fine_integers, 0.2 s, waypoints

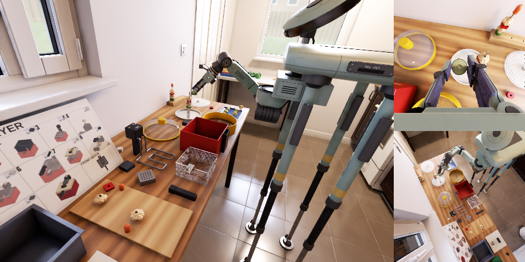R 662 -155 202, 62 11 -78, 17 -98 0, 34. Base. Camera 248 925 546, 29 -83 -48, -93 -37 7
66157,-15539,20212,-28967,-2547,-10304,3400,0,0,0

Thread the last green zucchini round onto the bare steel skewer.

66401,-15492,20160,-28968,-2550,-10302,3244,8,-1,0
